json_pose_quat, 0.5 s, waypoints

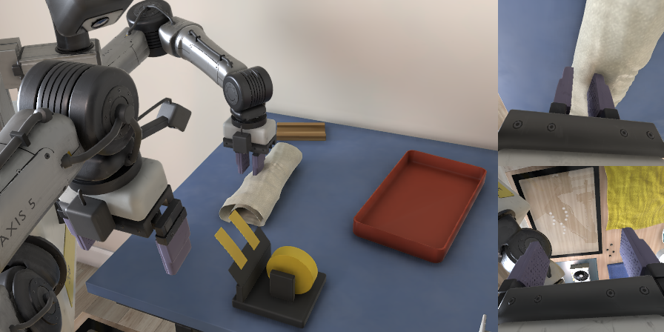R 203 -284 302, 12 17 -98, 80 -60 0, 94. L 441 205 61, 0 -1 -100, 80 -60 1, 22. Base. Camera 226 -755 669, 18 83 -53, 97 -23 -3
{"right": {"position": [0.203, -0.284, 0.302], "rotation": [0.047, -0.890, -0.445, -0.091], "gripper": 0.094}, "left": {"position": [0.441, 0.205, 0.061], "rotation": [0.003, 0.896, 0.445, 0.001], "gripper": 0.022}, "base": [0.000, 0.000, 0.000]}

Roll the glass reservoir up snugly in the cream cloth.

{"right": {"position": [0.204, -0.283, 0.302]}, "left": {"position": [0.485, 0.173, 0.061], "rotation": [0.002, 0.895, 0.445, 0.000]}}
